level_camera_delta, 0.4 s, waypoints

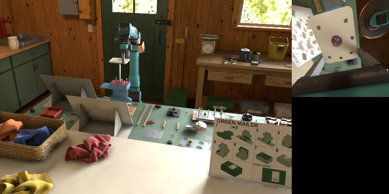R -138 535 1832, 0 100 0, 22 0 98, 102. Base. Camera 967, 1 41 91, 100 -2 0

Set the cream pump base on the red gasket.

R499617499500501500491 B500500500
